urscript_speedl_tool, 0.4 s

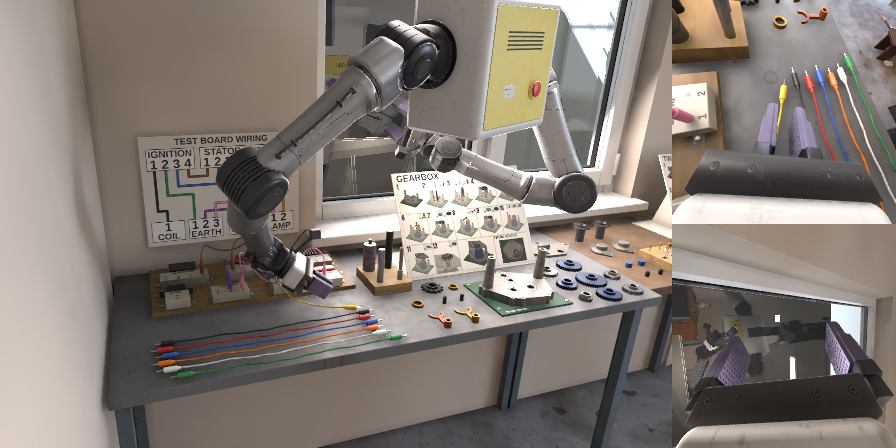R 165 226 1446, -75 -48 46, 10 -76 -64, 94. L -12 595 1152, 84 54 0, 1 0 -100, 17. Base. Camera 1411, 1 35 94, 100 -3 0

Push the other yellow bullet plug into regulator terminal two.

speedl(in_tool([0.000, 0.000, 0.000, 0.00, 0.00, 0.00]), a=5) # right
rq_move(0) # right
speedl(in_tool([0.021, 0.000, 0.071, -0.02, 0.01, 0.02]), a=5) # left
rq_move(208) # left
set_base([0.000, 0.000, 0.000])
